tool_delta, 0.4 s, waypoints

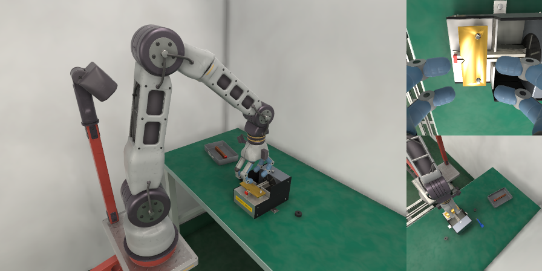R 163 585 793, 0 100 0, 83 0 55, 44, tips 19 -31 130, 18 29 130, -18 30 130, -18 -30 130. Base. Camera 715, -1 46 89, 100 3 0

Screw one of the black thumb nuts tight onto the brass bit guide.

R500499501500500500513t500489510i500513510m500512510r500488510 B500500500
